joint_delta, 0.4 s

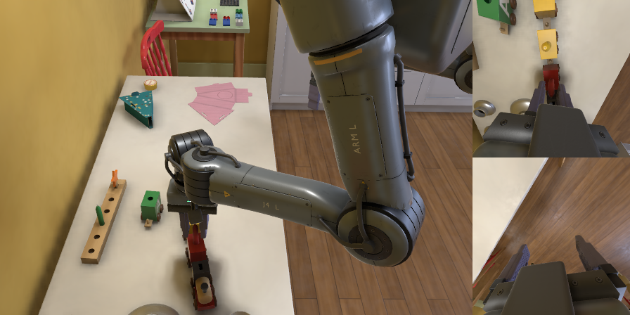R joints -24 14 -12 123 53 -99 -36, 266 -286 165, 0 0 -100, 0 -100 0, 94. L joints -30 -1 9 116 -36 -84 -26, 242 251 101, 0 0 -100, -80 -59 0, 26. Torso joints 596. Base. Camera -202 679 800, 48 -60 -64, -77 -64 2

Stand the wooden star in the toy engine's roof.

R501500499499500500501500 L520406556574476406430500 B500500500
